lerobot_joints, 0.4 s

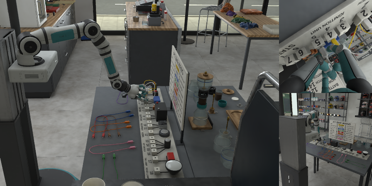R joints -23 76 87 12 -39 -3, 736 253 65, 81 20 -55, 54 11 84, 38, tips 0 28 99, 18 -6 148, 16 21 108, -16 21 108, -19 -6 148. Torso joints 861. Base. Camera 561 -1636 1022, 6 90 -44, 100 -6 2
{"j1.pos": -23.1, "j2.pos": 75.5, "j3.pos": 86.8, "j4.pos": 12.1, "j5.pos": -39.5, "j6.pos": -3.1, "grip.pos": 24, "thumb_x.pos": 0.0, "thumb_y.pos": 28.1, "thumb_z.pos": 99.5, "index_x.pos": 18.4, "index_y.pos": -6.4, "index_z.pos": 147.8, "middle_x.pos": 15.7, "middle_y.pos": 21.5, "middle_z.pos": 108.3, "ring_x.pos": -16.2, "ring_y.pos": 21.4, "ring_z.pos": 108.4, "little_x.pos": -18.8, "little_y.pos": -6.2, "little_z.pos": 148.0, "t1.pos": 861.2, "forward.pos": 0.0, "left.pos": 0.0, "turn_left.pos": 0.0}

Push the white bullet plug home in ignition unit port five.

{"j1.pos": -23.1, "j2.pos": 73.9, "j3.pos": 88.1, "j4.pos": 12.2, "j5.pos": -39.0, "j6.pos": -3.2, "grip.pos": 24, "thumb_x.pos": 0.0, "thumb_y.pos": 28.0, "thumb_z.pos": 99.6, "index_x.pos": 17.8, "index_y.pos": -5.9, "index_z.pos": 146.7, "middle_x.pos": 15.7, "middle_y.pos": 21.7, "middle_z.pos": 108.7, "ring_x.pos": -16.3, "ring_y.pos": 21.9, "ring_z.pos": 108.9, "little_x.pos": -17.1, "little_y.pos": -5.9, "little_z.pos": 146.9, "t1.pos": 861.2, "forward.pos": 0.0, "left.pos": 0.0, "turn_left.pos": 0.0}
